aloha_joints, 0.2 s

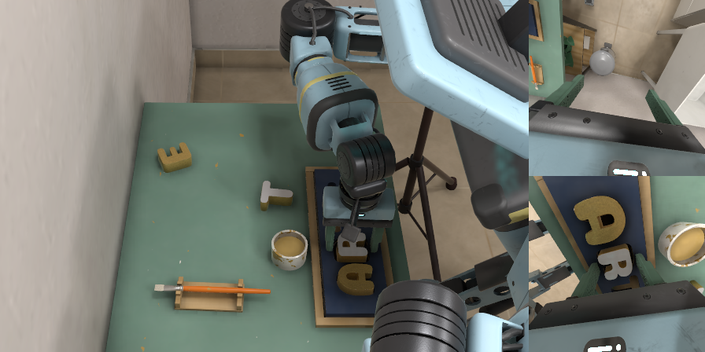R joints 124 13 -93 122 -90 87 22, 340 -1 35, -1 -1 -100, 100 -5 -1, 65. L joints 35 122 19 95 125 -105 15, 395 477 330, 0 0 -100, 0 100 0, 110. Torso joints 303. Base. Camera 525 749 1016, -3 -68 -73, -100 2 2
[0.611, 2.136, 0.332, 1.654, 2.186, -1.825, 0.255, 1.00, 2.169, 0.231, -1.626, 2.129, -1.579, 1.526, 0.382, 0.59, 0.303, 0.000, 0.000, 0.000]

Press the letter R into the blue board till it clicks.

[0.611, 2.136, 0.332, 1.654, 2.186, -1.825, 0.255, 1.00, 2.169, 0.232, -1.625, 2.129, -1.579, 1.526, 0.381, 0.59, 0.303, 0.000, 0.000, 0.000]
